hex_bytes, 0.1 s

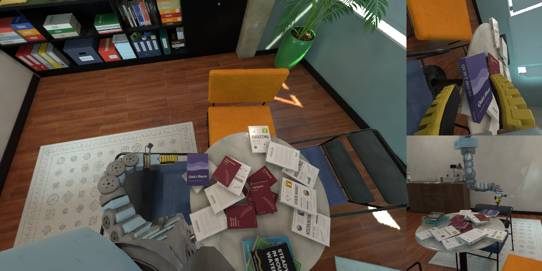R -162 766 158, 88 44 15, 44 -90 7, 50. Base. Camera 1610, 0 93 37, 100 0 0

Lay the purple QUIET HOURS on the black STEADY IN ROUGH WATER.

80A7B08257B4803804766800800800
